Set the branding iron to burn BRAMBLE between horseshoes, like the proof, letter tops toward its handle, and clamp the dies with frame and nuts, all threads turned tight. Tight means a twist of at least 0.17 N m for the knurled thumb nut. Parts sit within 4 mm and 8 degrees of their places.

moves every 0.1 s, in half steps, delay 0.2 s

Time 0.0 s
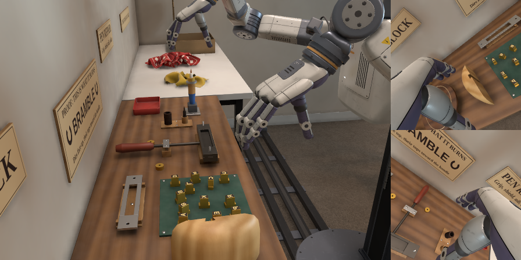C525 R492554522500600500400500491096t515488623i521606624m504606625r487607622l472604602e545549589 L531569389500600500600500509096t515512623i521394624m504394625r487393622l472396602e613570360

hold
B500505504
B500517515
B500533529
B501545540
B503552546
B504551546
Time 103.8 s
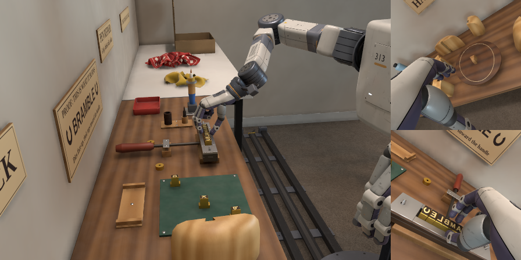C525 R503618504476596489404475492020t515530625i524566626m506563625r490540566l479539560e568555587 L558569336500600500596500529096t515512623i521394624m504394625r487393622l472396602e645570323

Rt500500499m500501500
Ri500495500
Rt500504499i500499500m500497499
Rt500511498i499497499m500494498r500500499l500500499
Ri499497498r500500497l500500498
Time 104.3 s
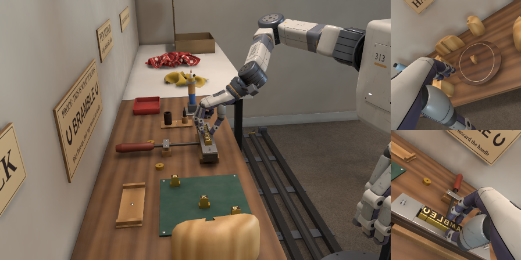C525 R503618504476596489404475492016t515531624i524560626m506563626r490540566l479539560e568555587 L558569336500600500596500529096t515512623i521394624m504394625r487393622l472396602e645570323

Rt500509498i499496498l500500497
hold
Ri500499500m500494498r500501498
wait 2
Rt500504499m500498499
Rt500499500m500501500r500499501
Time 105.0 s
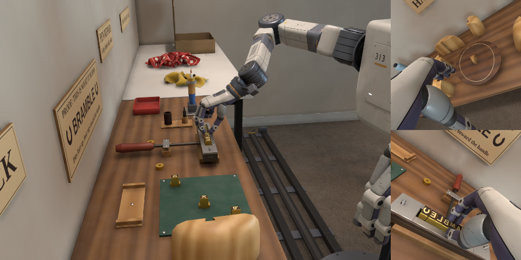C525 R503618504475596489404475492011t515533625i523558625m507561625r490541562l478539557e568555587 L558569336500600500596500529096t515512623i521394624m504394625r487393622l472396602e645570323

Rt500498500i500503500m500503500
Rt500496500i500505500m500505500
Rt500488499i501513500m500512500r500500501l500500501
Ri500515500r500500502l500500502
Rt500493500i500510501m500506501
Ri500503501m500501500r500500502
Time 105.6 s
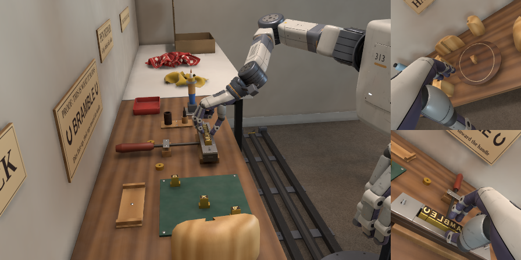C525 R503618504476596489404475492027t515526624i524566625m507569625r490540563l478539557e568555587 L558569335500600500596500529096t515512623i521394624m504394625r487393622l472396602e645570323

R498488499l501500501
R496470498t500501500
R477464484502500496500i500499500
R452474463504500493500
R426488443506500487500
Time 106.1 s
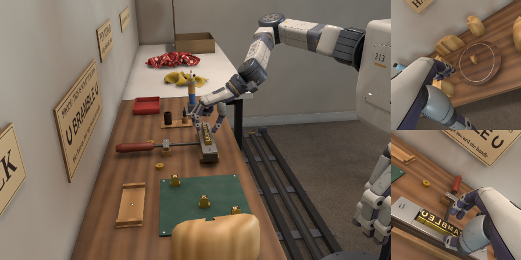C525 R503615504476596489403475492036t515521624i524572625m507572625r490540566l479539559e568554587 L558569336500600500596500529096t515512623i521394624m504394625r487393622l472396602e645570323

R414496435508500484500
R409498432509500482500
R412498434509502482500
R414500435508502484500
R414506435508500484500
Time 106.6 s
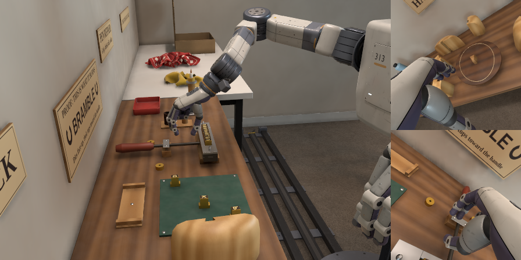C525 R484612490488599495401488491035t515522624i524572625m507572625r490540566l479539559e550547571 L558569335500600500596500529096t515512623i521394624m504394625r487393622l472396602e645570323

R430526447504500487500
R453550465504500493500
R476558486502500496500
R487548494
R495528497
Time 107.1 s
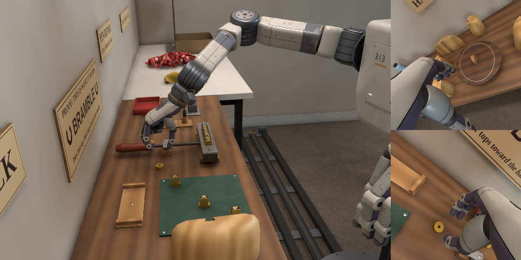C525 R468619477500600500400500491035t515522624i524572625m507572625r490540566l479539559e537546549 L558569335500600500596500529096t515512623i521394624m504394625r487393622l472396602e645570323

hold
R500504500
hold
hold
R501510503
